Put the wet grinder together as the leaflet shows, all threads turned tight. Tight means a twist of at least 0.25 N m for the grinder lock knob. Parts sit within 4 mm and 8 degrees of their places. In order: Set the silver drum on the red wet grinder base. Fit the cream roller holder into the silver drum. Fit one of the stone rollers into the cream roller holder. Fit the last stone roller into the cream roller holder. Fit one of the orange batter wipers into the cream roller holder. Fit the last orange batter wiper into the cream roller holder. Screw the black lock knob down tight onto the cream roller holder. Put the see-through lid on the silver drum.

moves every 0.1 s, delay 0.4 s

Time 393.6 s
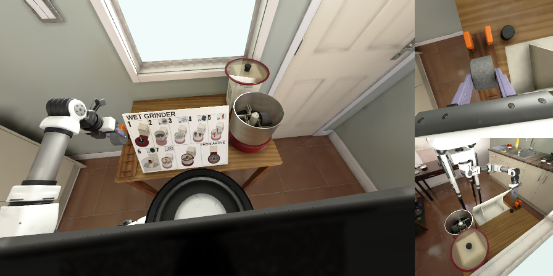C558 R398632336497597525599500512044e411591232 E494558

R526464469
R534467476
R541470484
R548476494
R552482501
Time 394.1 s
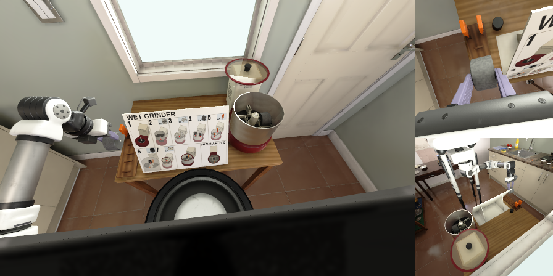C558 R404618321497597525599500512044e414586221 E494558

R553486506
R553487509e491486524
R553488510
R553489510
R553489511
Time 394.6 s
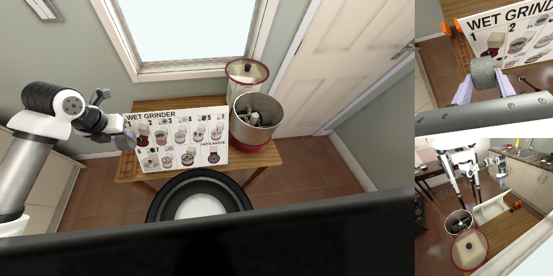C558 R428605316496597525599501512044e415578216 E494558

R553489511
R552490511
R552490511
R553490511
R553490511
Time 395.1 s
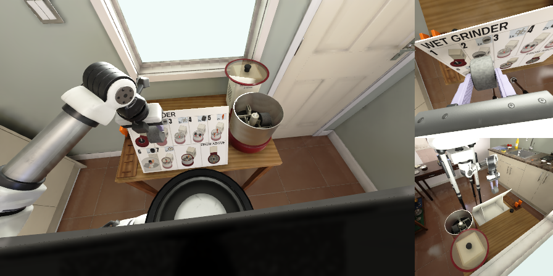C558 R456600322496597526599500512044e410569232 E494558

R553490511
R552490511
R552491512e525474558
R552491512e528488564
R553492513e532500569
